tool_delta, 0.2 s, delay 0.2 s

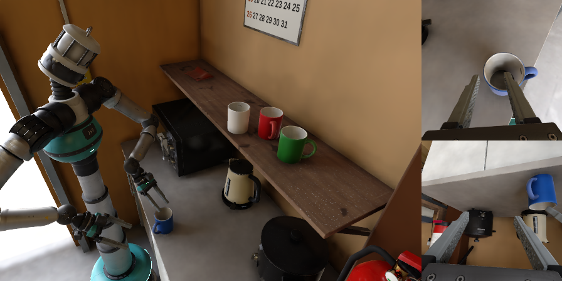R -319 873 622, 79 61 6, -8 0 100, 80. L -219 937 830, 58 74 -34, -51 1 -86, 43. Camera 1055, 0 57 82, 100 0 0

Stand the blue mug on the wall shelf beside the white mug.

R500500500 L494490540499500501499
